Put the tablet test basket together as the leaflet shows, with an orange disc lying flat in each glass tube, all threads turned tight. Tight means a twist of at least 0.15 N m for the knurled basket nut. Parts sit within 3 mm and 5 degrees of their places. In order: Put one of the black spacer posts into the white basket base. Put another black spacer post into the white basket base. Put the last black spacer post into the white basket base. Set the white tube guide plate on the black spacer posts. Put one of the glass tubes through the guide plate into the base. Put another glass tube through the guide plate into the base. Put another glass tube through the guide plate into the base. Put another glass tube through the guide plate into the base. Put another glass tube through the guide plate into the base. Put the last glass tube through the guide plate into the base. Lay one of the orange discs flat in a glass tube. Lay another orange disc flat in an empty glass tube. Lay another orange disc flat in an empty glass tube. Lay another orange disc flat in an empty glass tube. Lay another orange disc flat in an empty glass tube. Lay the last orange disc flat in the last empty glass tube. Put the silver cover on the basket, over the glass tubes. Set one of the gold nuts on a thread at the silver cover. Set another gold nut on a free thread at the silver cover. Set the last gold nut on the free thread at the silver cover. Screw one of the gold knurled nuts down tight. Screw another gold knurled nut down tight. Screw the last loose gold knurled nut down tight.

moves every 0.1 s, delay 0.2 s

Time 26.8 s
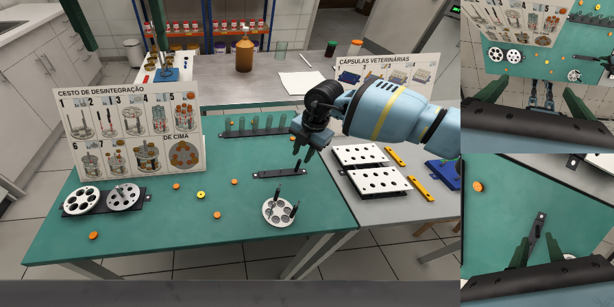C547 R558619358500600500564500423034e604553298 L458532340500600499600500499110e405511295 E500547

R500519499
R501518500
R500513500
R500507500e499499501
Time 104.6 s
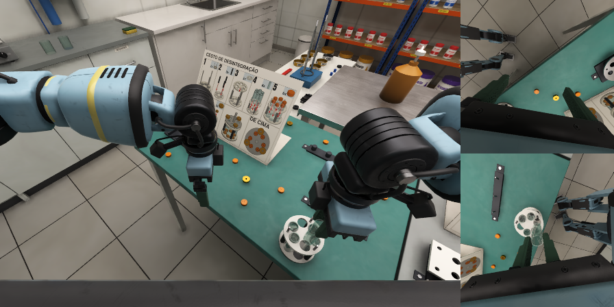C547 R544595290500600500483500401023e621539285 L486606323500600500502500600110e411536305 E500547

R501513500
R500511500
R499508500
R499507499
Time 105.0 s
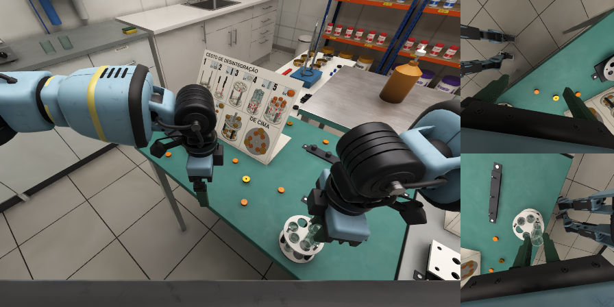C547 R545600290500600500484500401023e621542285 L486606323500600500502500600110e411536305 E500547

R499506499
R499505499
R500503500
hold
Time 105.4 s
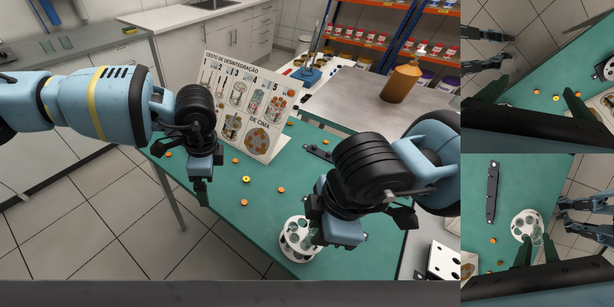C547 R544604290500600500483500401023e621544285 L486606323500600500502500600110e411536305 E500547

hold
hold
R500509500499500500500
R500518501
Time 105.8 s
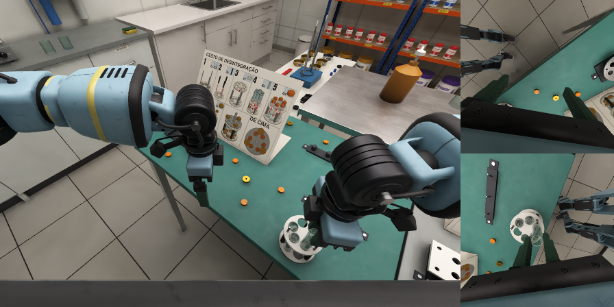C547 R544604290500600500483500401023e621545285 L486606323500600500502500600110e411536305 E500547

R500522501
R500521500500500500500e498508501
R499517499
R498512499
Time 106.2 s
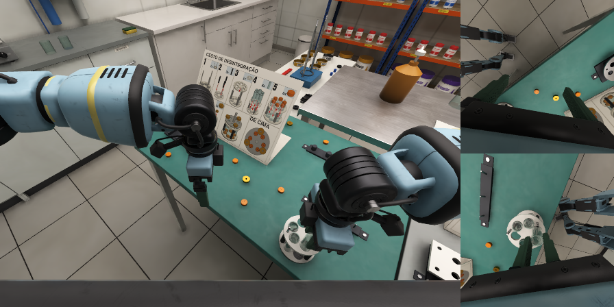C547 R544612290500600499483499401023e621549285 L486606323500600500502500600110e411536305 E500547

R498508498
R499505499
R499503499
R500503499
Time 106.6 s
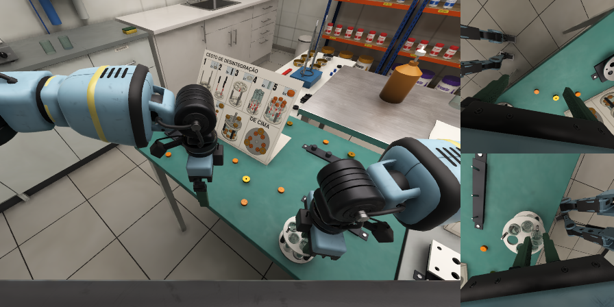C547 R544617290500600499483499401023e620551286 L486606323500600500502500600110e411536305 E500547

R500504500
R501505501
R501504501
R500504500
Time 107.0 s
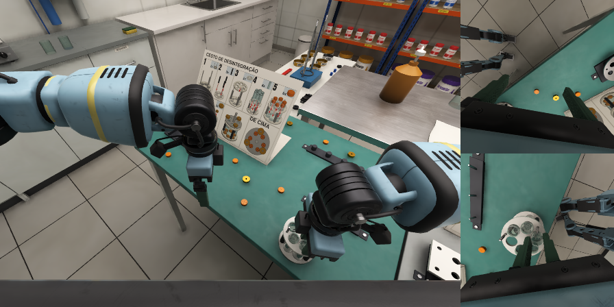C547 R544619290500600499483499401023e619552286 L486606323500600500502500600110e411536305 E500547

R500504500
R500503500
hold
hold
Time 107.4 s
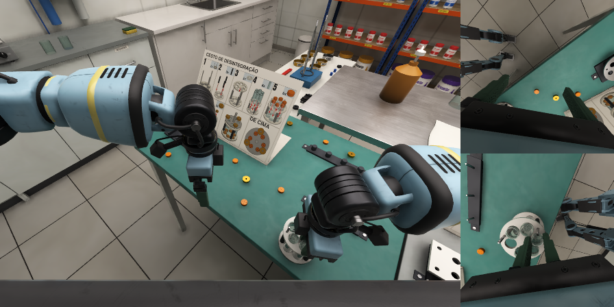C547 R544621290500600499483499401023e619553286 L486606323500600500502500600110e411536305 E500547

hold
R500500500500500500513
hold
hold
hold
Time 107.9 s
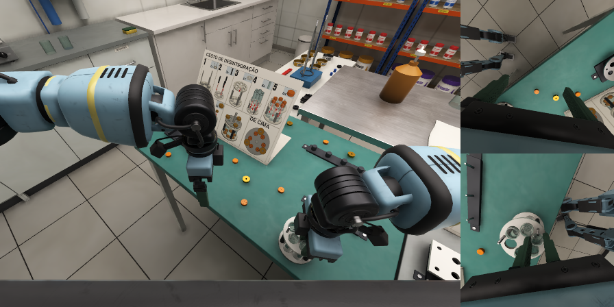C547 R544621290500600499483499401030e619553286 L486606323500600500502500600110e411536305 E500547

R500492500
R500478500
R506472504
R516478509
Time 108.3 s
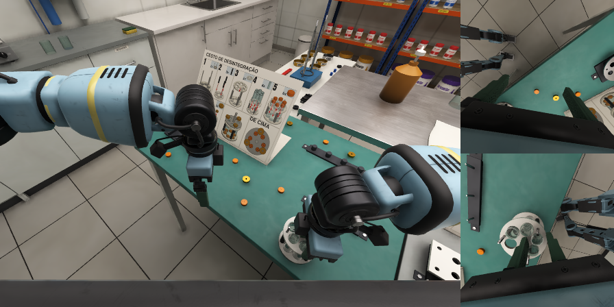C547 R544619290500600499483499401036e620553286 L486606323500600500502500600110e411536305 E500547

R528487515
R539495521
R544500524
R545502525e521495469
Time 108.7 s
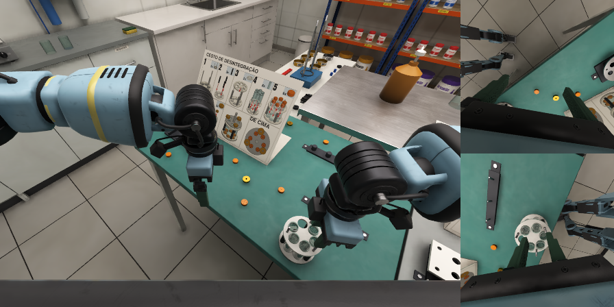C547 R551610294500600499483499401036e626547280 L486606323500600500502500600110e411536305 E500547

R544501524
R544500525
R545501524
R545502525501500499500
